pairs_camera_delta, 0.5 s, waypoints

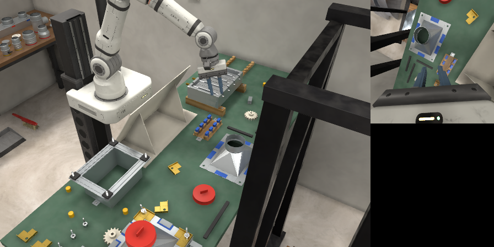R 127 -131 1394, 22 85 47, -97 14 19, 28. Base. Camera 1051, -1 -77 -64

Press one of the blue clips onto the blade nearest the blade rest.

position x=+27 y=+78 z=+184 rotation rx=+13.6 ry=+15.5 rz=+24.3 | base forward=+0 left=+0 turn_left=+0.0
